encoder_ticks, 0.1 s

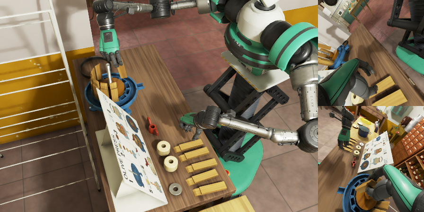R joints 75 35 -43 70 87 -96 -34, 565 -190 248, -18 -2 -98, 40 91 -10, 10, tips 15 34 124, 24 59 126, 7 59 125, -10 42 56, -22 42 51. L joints 44 58 -53 114 87 -67 -57, 404 148 61, 12 6 -99, 11 99 7, 34, tips 15 -22 124, 24 -71 125, 6 -72 125, -10 -40 66, -22 -39 59. Torso joints 271. Base. Camera 877 710 1018, -33 -59 -74, -88 47 2
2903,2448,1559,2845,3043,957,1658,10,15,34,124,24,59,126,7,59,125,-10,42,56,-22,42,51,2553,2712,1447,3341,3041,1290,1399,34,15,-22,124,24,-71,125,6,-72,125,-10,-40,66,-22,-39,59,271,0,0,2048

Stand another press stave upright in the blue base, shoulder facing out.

2901,2487,1594,2802,3073,931,1480,0,16,42,122,23,53,124,6,56,124,-10,42,56,-21,42,51,2542,2713,1457,3276,3135,1249,1317,34,15,-22,124,24,-71,125,6,-72,125,-10,-40,66,-21,-39,59,271,0,0,2048
